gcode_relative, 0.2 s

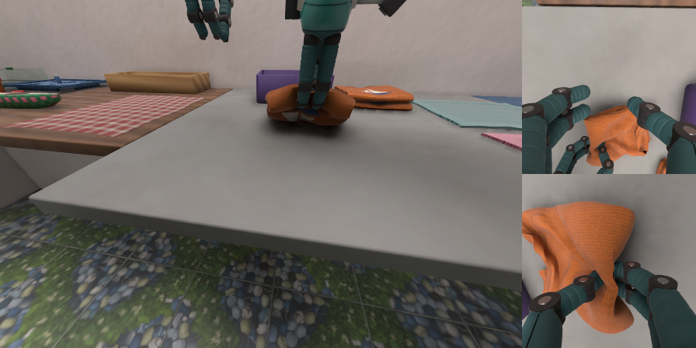R 499 -1 59, 28 0 -96, -96 0 -28, 0, tips 0 -12 145, 12 5 146, -12 6 145. L 525 160 155, -1 0 -100, 100 -2 -1, 39, tips 0 29 146, 12 -28 146, -12 -28 146. Base. Head 11 34. Camera 181 18 119, 81 16 -56, 20 -98 0

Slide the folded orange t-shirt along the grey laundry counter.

T1 G91 G1 X6.6 Y-0.7 Z21.2 A0.0 B0.0 C0.0 S0.0
